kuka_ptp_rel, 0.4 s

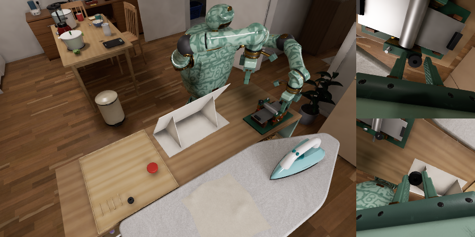R joints 148 20 -112 73 -92 123 -35, 522 -129 330, 0 0 -100, 64 -76 0, 26. L joints 119 11 -113 58 -96 99 -159, 630 98 110, 0 0 -100, -15 99 0, 37. Torso joints 239. Base. Camera 1047 -766 889, -62 31 -72, 50 86 -6

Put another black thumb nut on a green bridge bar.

R: GRIP(1.4)
L: PTP_REL {A1 -0.41, A2 0.19, A3 0.89, A4 0.04, A5 -0.99, A6 0.44, A7 39.80}
